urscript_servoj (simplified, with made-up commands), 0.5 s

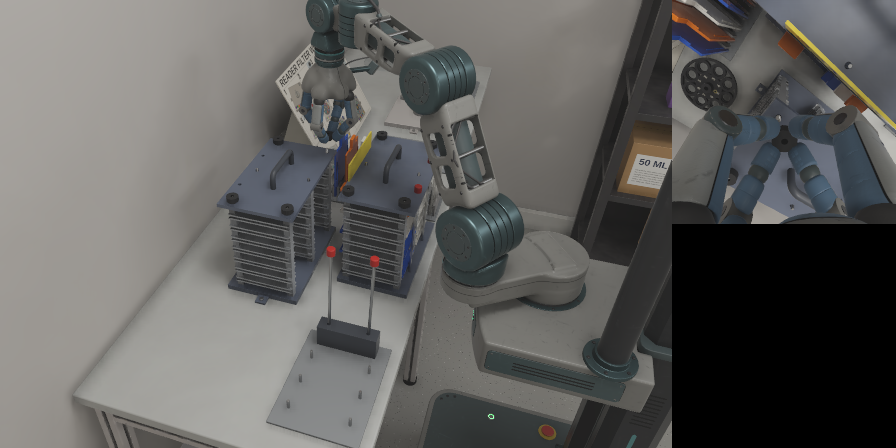R joints -36 71 24 67 -7 88 -111, 554 -142 287, 2 -1 -100, 11 99 -1, 19, tips 0 -19 156, 19 0 157, 0 19 157, -19 0 157. Torso joints 577. Base. Camera 166 965 951, 25 -75 -62, -95 -32 1
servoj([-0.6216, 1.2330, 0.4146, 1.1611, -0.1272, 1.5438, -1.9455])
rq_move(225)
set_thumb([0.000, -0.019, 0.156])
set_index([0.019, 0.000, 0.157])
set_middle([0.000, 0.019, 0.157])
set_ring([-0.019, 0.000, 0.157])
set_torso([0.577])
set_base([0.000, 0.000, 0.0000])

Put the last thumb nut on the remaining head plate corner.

servoj([-0.6372, 1.2493, 0.4871, 1.1258, -0.0683, 1.5286, -2.0288])
rq_move(248)
set_thumb([0.000, -0.008, 0.151])
set_index([0.003, 0.000, 0.148])
set_middle([0.000, 0.002, 0.148])
set_ring([-0.002, 0.000, 0.148])
set_base([0.000, 0.000, 0.0001])
